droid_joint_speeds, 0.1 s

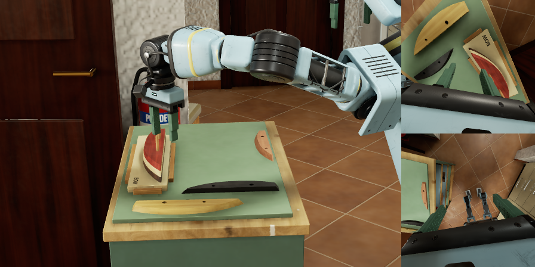R joints 148 4 -71 76 -66 115 -98, 431 22 333, 0 0 -100, 0 -100 0, 110. L joints 62 122 -44 86 119 -84 81, 280 700 157, 1 -1 -100, 96 29 0, 56. Torso joints 346. Base. Camera -1172 1282 737, 85 -40 -35, -44 -90 -3

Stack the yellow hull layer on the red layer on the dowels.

[0.00, -0.01, 0.00, 0.00, 0.00, 0.00, 0.00, 0.00, 0.75, 0.28, -1.16, 0.42, -0.19, 0.42, -1.59, 0.49, 0.000, 0.000, 0.000, 0.00]
